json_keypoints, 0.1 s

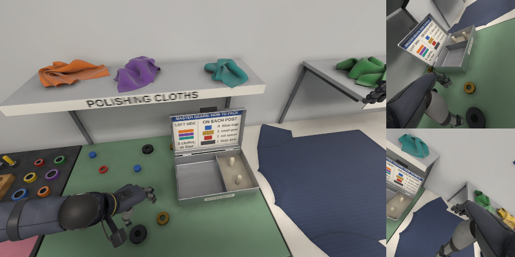R 428 -435 448, 0 0 -100, 100 0 0, 96, tips 15 -12 123, 21 106 124, 4 106 125, -13 107 122, -28 104 102. L 353 169 106, 0 -1 -100, -81 59 0, 78, tips 15 0 124, 24 -94 125, 6 -93 125, -10 -40 66, -21 -39 59. Head 0 43. Camera 133 0 678, 73 0 -68, 0 -100 0
{"right": {"points": [428.3, -435.5, 568.2, 370.2, -435.3, 448.3, 486.2, -435.4, 448.2], "thumb": [14.9, -12.0, 123.1], "index": [21.1, 105.6, 124.2], "middle": [3.9, 106.3, 125.3], "ring": [-12.5, 106.7, 121.6], "little": [-28.2, 104.4, 102.2]}, "left": {"points": [353.4, 170.7, 226.1, 313.3, 198.4, 106.0, 392.6, 140.4, 106.3], "thumb": [15.1, -0.1, 124.4], "index": [23.7, -93.5, 125.1], "middle": [6.0, -93.0, 125.3], "ring": [-9.7, -40.3, 65.9], "little": [-21.3, -39.0, 59.5]}, "head": [0.000, 0.750]}

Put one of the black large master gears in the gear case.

{"right": {"points": [428.1, -435.5, 568.2, 370.1, -435.4, 448.2, 486.1, -435.5, 448.2]}, "left": {"points": [336.5, 176.9, 208.7, 296.1, 204.8, 88.6, 375.7, 146.6, 88.8], "thumb": [15.2, 0.1, 124.3], "index": [23.7, -93.6, 125.1], "middle": [6.8, -93.7, 125.3], "ring": [-9.7, -40.3, 66.0], "little": [-21.0, -39.0, 59.6]}}
